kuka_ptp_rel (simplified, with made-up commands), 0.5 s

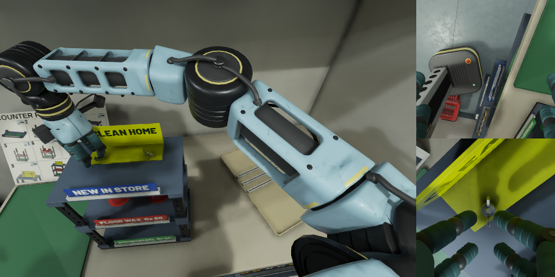R joints 105 -3 -99 54 -74 90 31, 538 42 1220, 3 -2 -100, -91 -41 -2, 15, tips 19 -16 131, 19 15 131, -19 16 131, -19 -16 131. L joints 117 104 -117 124 -91 91 13, 333 402 1121, -1 -9 -100, 99 -17 0, 112, tips 19 66 131, 19 -66 131, -19 -66 131, -19 66 131. Torso joints 873. Base. Head -32 44. Camera 123 -40 1577, 61 -38 -70, -53 -85 0

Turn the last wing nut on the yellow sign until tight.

R: PTP_REL {A1 -0.92, A2 5.53, A3 3.06, A4 8.99, A5 -4.53, A6 1.07, A7 -58.54}
R: GRIP(15.7)
L: PTP_REL {A1 -0.01, A2 0.05, A3 0.00, A4 -0.04, A5 -0.01, A6 0.00, A7 -0.08}
